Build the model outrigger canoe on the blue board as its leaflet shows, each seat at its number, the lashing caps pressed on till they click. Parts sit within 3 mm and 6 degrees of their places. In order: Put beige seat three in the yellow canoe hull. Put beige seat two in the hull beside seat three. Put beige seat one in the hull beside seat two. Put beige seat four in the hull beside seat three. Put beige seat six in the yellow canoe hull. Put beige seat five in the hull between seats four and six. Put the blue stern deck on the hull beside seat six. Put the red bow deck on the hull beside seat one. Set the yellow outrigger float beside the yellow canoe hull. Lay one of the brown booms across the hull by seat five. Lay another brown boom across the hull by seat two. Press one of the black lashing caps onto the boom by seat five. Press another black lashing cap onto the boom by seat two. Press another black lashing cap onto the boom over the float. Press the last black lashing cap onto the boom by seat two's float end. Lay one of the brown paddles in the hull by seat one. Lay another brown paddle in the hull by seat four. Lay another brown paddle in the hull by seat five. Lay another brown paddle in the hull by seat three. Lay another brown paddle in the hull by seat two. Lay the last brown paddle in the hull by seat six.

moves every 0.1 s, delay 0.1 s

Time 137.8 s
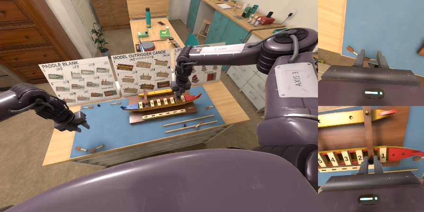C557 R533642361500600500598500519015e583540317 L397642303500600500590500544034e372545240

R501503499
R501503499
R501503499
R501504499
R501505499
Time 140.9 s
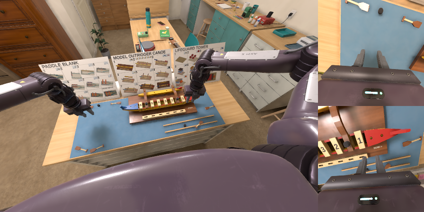C557 R555641347500600501600500502024e605540302 L392647334498599510595499532034e379545261

R536501476500508500500 L491513551507507503500
R529502481500505500500 L491515551506506502500
R518503487499503500500 L492517542505505502500
R507502494 L495520527504503502500
L497517513
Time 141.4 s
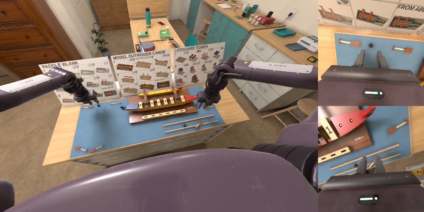C557 R567642339500600500600500493024e616542291 L388655357496598519597500522034e389551276

L498508504
R500498498
hold
hold
L501506498
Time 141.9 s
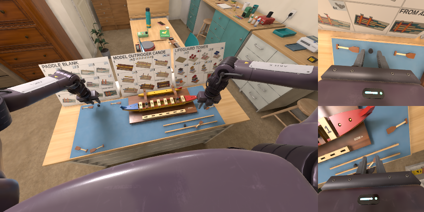C557 R568642339500600500600500493024e616543291 L388659359495598520598500522034e393554279

L501513498
L501515497
L500513498
L500510499
L500507498
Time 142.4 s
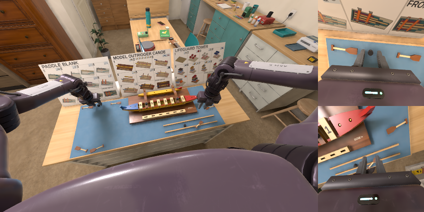C557 R568642339500600500600500493024e616543291 L388666359495598520598500522034e395559280

hold
hold
hold
L500499499500500500466
hold
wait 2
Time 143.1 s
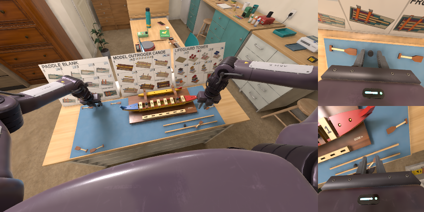C557 R568642339500600500600500493024e616543291 L388667359495598520598500522034e395559280

hold
hold
hold
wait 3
L506485499500501500500
L514471501500503500500
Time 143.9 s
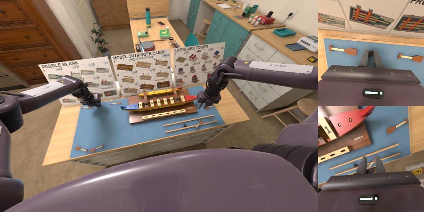C557 R568642339500600500600500493024e616543291 L388666359495598520598500522015e394558280

L532467506500506500500
L551472509500508500500e513482512
L561477512500510500500
L563482513500512500500
L563484513500513500500
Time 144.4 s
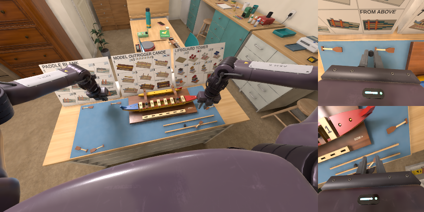C557 R568642339500600500600500493024e616543291 L412651364498598521600500507015e400549285

L563484512500513500500
L563483512500513499500
L562483512500513499500
L562483512500513500500
L562484511500512500500
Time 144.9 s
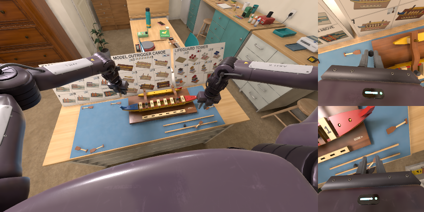C557 R568642339500600500600500493024e616543291 L447643372504598520598500482015e418546295

L559486511501510500500
L553491510501508500500
L537501506500505500500
L519509503500502500500
L505510500
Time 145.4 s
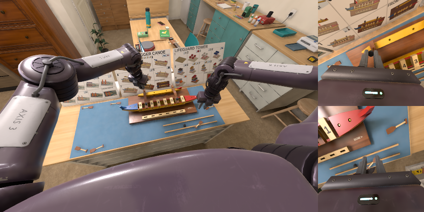C557 R567642339500600500600500493024e615543291 L472639377506598519595500468015e436547299

L500506499
hold
hold
hold
hold
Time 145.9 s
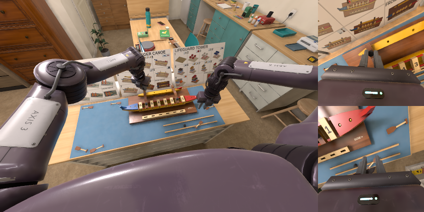C557 R567642339500600500600500493024e615543291 L474642378507598520595500468015e439550300

L498499498
L497499497
hold
hold
hold
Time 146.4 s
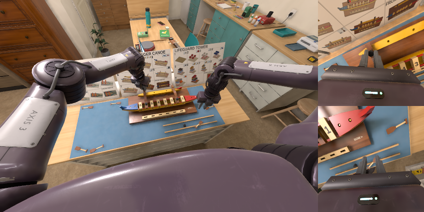C557 R567642339500600500600500493024e615543291 L474642378507598520595500468015e438549299

L499501497
L498503497
L498504498
L499503498
L500503498
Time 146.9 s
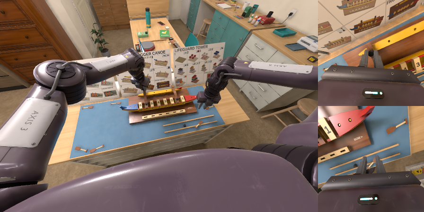C557 R567642339500600500600500493024e615543291 L474644378507598520595500468015e438550299

L499504498
L499505498
L499506498
L499506498
L499504498
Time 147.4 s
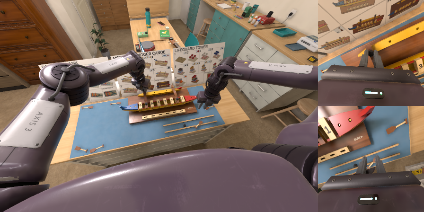C557 R567642339500600500600500493024e615543291 L474647378507598520595500468015e439552299

hold
L499501497
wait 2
L499502497
L499503497
L499504497
L499505497
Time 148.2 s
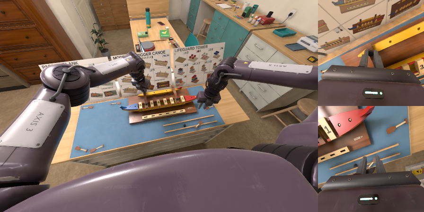C557 R567642339500600500600500493024e615543291 L474647378507598520595500468015e439553300

hold
hold
hold
L499501497
L499498497
L499496497
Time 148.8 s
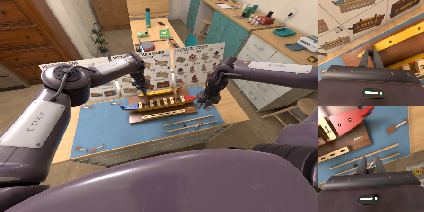C557 R567642339500600500600500493024e615543291 L474647378507598520595500468015e439553300

L499496497
L499496498
hold
hold
R499499499500500500510 L499498498500500499517
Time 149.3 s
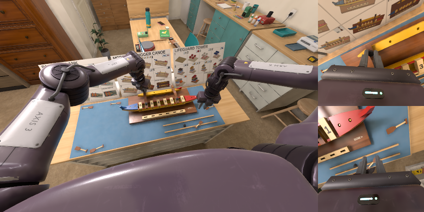C557 R567642339500600500600500493024e615543291 L474647377506598520595500468015e439552299

hold
hold
hold
hold
hold
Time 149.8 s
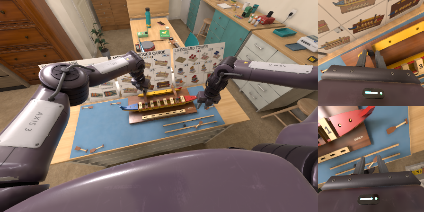C557 R567642339500600500600500493034e615543291 L474646378507598519595500468032e439552299

R498500497 L499497497
R490500491501498500500 L495486494
R480502484501495500500 L488475488499499500500
R470510476500490500500 L473477473498498500500e463476493
R463518471500487500500e485507520 L459487459497497500500e448480486
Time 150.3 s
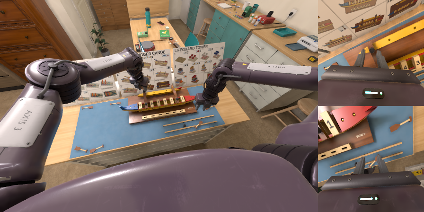C557 R561644334500600500600500499034e613543293 L470639374507598519595500469032e427544298

R461523470500486499500e483513522 L452495453497496500500
R463524472500487500500e481518522 L451499453496496500500
R474525480500491500500 L453500453495496501500
R486524488500495501500 L453500453495495501500
R495514494 L453500453495494501500
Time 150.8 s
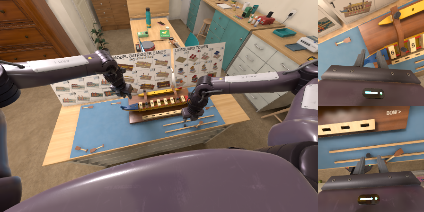C557 R546655322501600500598499520034e607549302 L448637352505599514597499475032e404539287

R499504497501499500500 L452500452495494501500
L453501452495495501500
R499499499500500500500 L452501452495495501500e470497461
R500499500 L452500453496495501500
L453500454496495501500
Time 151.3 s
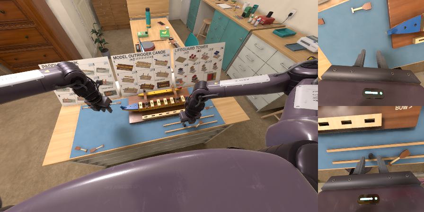C557 R544659321500600500598500522034e605551304 L419637325502600506599499487032e380538261

L455502456496496501500
L458504459497497501500
L469508469498498501500
L481513479
L492509491499499501500
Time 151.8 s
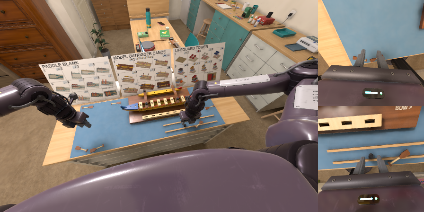C557 R544659321500600500598500522034e605551304 L398640305501600501600499492032e372543241

hold
hold
hold
hold
hold
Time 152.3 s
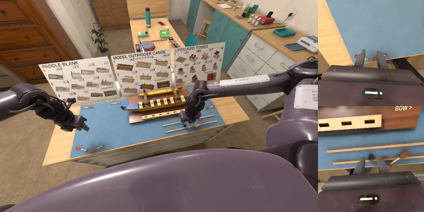C557 R544659321500600500598500522034e605551304 L397642303500600500600500493032e372543240

hold
L501500500
hold
L501499500
hold
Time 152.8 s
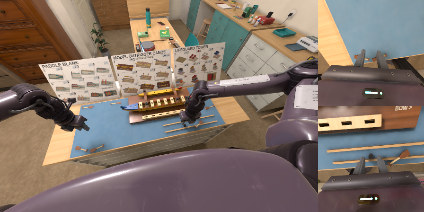C557 R544659321500600500598500522034e605551304 L397642304500600500600500493032e372543241

hold
R500506499
R500512499
R501514499
R501513499
R500511499
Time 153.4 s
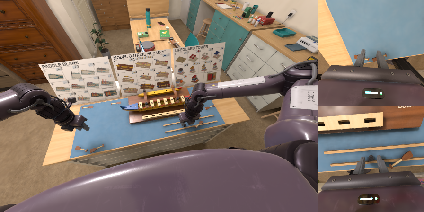C557 R544663321500600500598500522034e604553305 L397642304500600500600500493032e372543241

R500507499
R500503499
hold
hold
hold
R501499500500500500466
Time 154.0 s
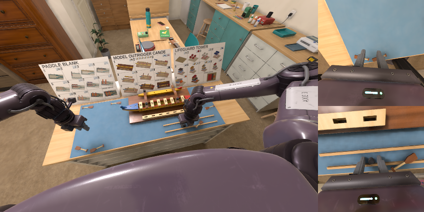C557 R544667321500600500598500522034e603554306 L397642304500600500600500493032e372543241

hold
hold
hold
hold
hold
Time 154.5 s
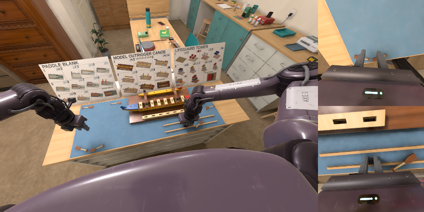C557 R544667321500600500598500522015e603554306 L397642304500600500600500493032e372543241

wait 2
R500485501
R499471504500501500500
R496464515500503500500
R494465526500504500500e493483506
R492469536500504500500e486483511
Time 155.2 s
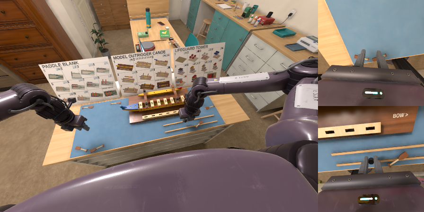C557 R542653328500600500598500518015e604549306 L397642304500600500600500493032e372543241

R490475541500505500500
R490479543500506500500
R490481544500506500500
R490484544500505500500
R490485545501506500500
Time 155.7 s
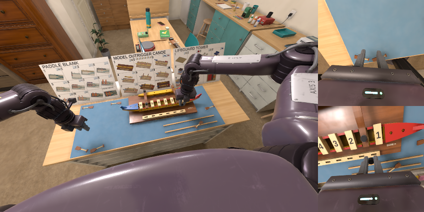C557 R537642351500600499600500508015e593544313 L397642304500600500600500493032e372543241

R489486546501506500500
R489487546500506500500
R490488545500505500500
R490491545501505500500
R491498544501504500500e446504512
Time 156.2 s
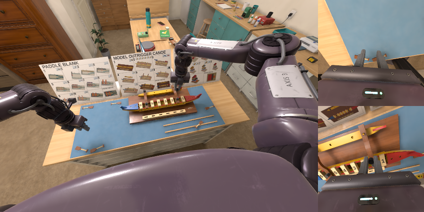C557 R530636377500600499600500497015e573543320 L397642303500600500600500493032e372543240

R492506540501504500500e440509508
R494511527e453516504 Le501498504
R498514512
R502513502
R503508498
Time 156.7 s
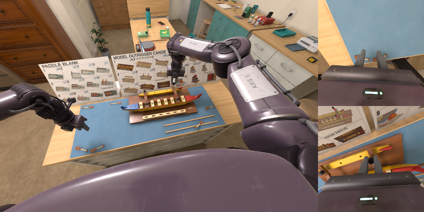C557 R528641389500600500600500494015e556548323 L398642303500600500600500493032e373542240

R502502498
hold
hold
hold
hold
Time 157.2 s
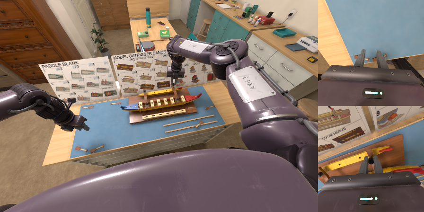C557 R527642390500600500600500494015e555549323 L397642303500600500600500493032e372542240

hold
R503499497
R503499496
hold
hold
hold
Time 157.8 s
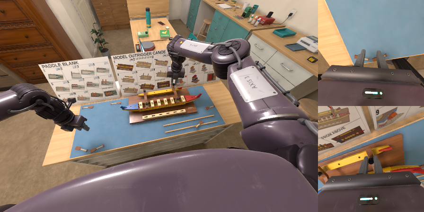C557 R528642389500600500600500494015e556549323 L397642303500600500600500493032e372542240

R501502498
R501503498
R502503498
R502503498
R501504498
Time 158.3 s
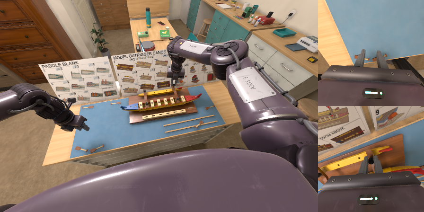C557 R528644389500600500600500494015e555550323 L397642303500600500600500493032e372542240

R501505498
R501506498
R502506498
R502505498
R502504497
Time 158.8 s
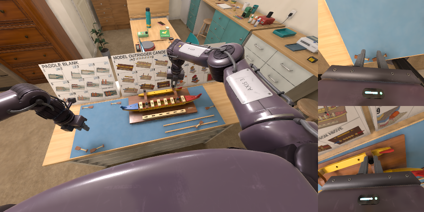C557 R528647390500600500600500494015e554552323 L397642303500600500600500493032e372542240

hold
R501501497
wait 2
R501502497
R501503497
R501504497
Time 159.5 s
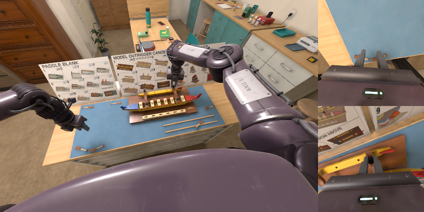C557 R528647390500600500600500494015e554552323 L397642303500600500600500493032e372542241

R501505497
hold
hold
R501502497
R501499497
R501497497
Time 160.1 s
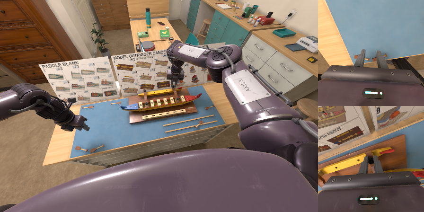C557 R528647390500600500600500494015e553553323 L397642304500600500600500493032e372542241

R502496498
hold
hold
hold
R502498497500500500517
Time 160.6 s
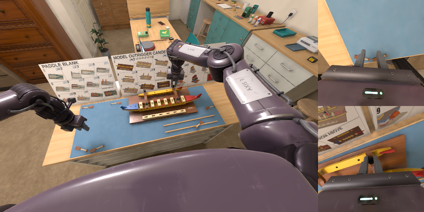C557 R528647389500600500600500494015e554552323 L397642303500600500600500493032e372542240

hold
hold
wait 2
R501499497
R502498497500501500500
R505485496500502501500
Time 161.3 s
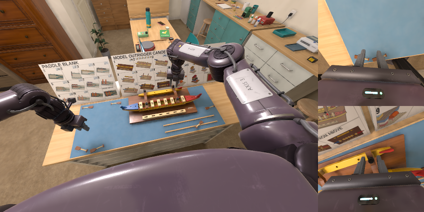C557 R528646390500600500600500494032e554552323 L397642303500600500600500493032e372542240

R512472493499505503500
R531472485497511506500
R549480476496517508500
R559489473494521510500
R560496472492524511500
